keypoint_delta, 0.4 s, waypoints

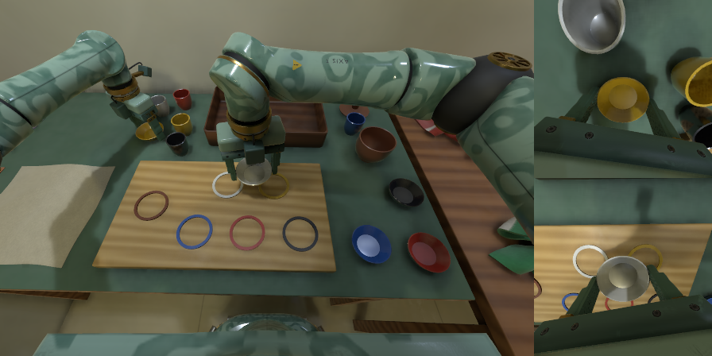R -28 356 258, 0 100 -1, 98 0 20, 77. L -342 422 451, 0 100 0, 86 0 -50, 76. Base. Head 0 56. Camera 440, 0 83 56, 100 0 0

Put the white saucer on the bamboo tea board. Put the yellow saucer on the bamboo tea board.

R444501500505499500495499507 L500500500497500502505500497 B500500500
